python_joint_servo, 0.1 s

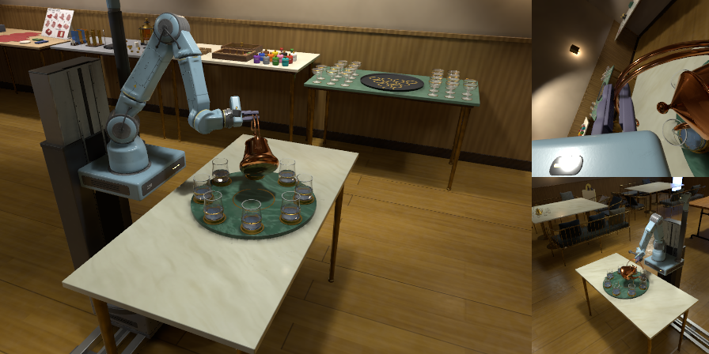R joints -34 28 -31 140 119 99 37, 538 162 296, 80 60 -2, 40 -55 -74, 9. Torso joints 485. Base. Camera 1141 -1176 827, -34 81 -47, 92 39 0
arm.servo_j([-0.592, 0.481, -0.544, 2.443, 2.073, 1.727, 0.648])
arm.gripper.move(0.009)
torso.move(0.485)
base.move(0.000, 0.000, 0.000)

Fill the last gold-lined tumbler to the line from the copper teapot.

arm.servo_j([-0.625, 0.468, -0.566, 2.444, 2.097, 1.687, 0.540])
arm.gripper.move(0.000)
